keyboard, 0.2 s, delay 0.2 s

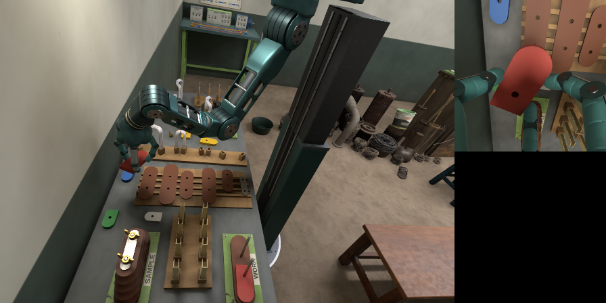R -198 517 519, 1 100 0, 94 -1 -34, 51, tips 0 -44 152, 24 14 152, -25 14 152. Base. Camera 699, 10 64 76, 99 -16 0

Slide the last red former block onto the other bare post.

> x15 B -51 -1 1.7
